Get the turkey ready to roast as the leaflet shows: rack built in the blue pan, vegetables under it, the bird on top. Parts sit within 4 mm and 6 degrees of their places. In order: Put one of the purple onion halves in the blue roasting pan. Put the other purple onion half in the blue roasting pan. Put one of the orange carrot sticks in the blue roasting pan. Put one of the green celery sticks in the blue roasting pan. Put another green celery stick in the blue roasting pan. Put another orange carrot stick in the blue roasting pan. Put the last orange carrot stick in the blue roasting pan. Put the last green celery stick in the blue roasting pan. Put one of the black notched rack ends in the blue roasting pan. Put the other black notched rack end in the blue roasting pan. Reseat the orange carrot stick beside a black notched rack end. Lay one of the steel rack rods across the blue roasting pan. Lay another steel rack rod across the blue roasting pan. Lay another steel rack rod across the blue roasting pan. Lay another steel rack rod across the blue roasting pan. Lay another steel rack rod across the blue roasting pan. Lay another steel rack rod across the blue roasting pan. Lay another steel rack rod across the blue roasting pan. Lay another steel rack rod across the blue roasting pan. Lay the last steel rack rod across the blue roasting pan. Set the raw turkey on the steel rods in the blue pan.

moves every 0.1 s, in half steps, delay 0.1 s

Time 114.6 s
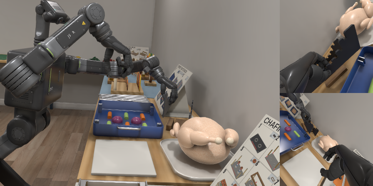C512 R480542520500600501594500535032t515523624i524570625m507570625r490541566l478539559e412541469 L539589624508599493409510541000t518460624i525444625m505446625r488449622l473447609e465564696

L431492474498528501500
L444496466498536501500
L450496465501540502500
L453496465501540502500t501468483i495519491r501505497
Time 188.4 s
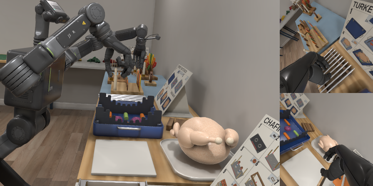C512 R481542520500600500594500535032t515523624i523571625m507570626r490540566l479539560e413541469 L505559728501595467503467405016t515468624i521438626m504438626r488437621l472435609e429527725

B459511529
R483490506 B452513534
B452512534
B457511530
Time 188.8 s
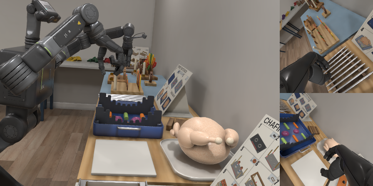C512 R471541533501600500591499543032t515523624i523571625m507570626r490540566l479539560e407541477 L479559742503595468510468406016t515468624i521438626m504438626r488437621l472435609e403527734

B469508522
B486503510
hold
hold
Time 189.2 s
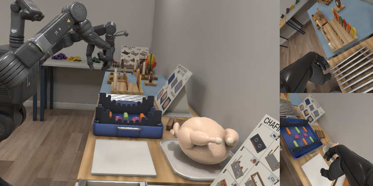C512 R460541544501600500588499548032t515523624i523571625m507570626r490540566l479539560e402541484 L454559753506594468516467407016t515468624i521438626m504438626r488437621l472435609e382527739

hold
hold
hold
hold
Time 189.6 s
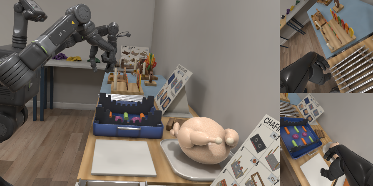C512 R463542543500600500588500548032t515523624i523571625m507570626r490540566l479539560e403541483 L458559752505595468516468407016t515468624i521438626m504438626r488437621l472435609e382527739

hold
hold
L502498499
hold
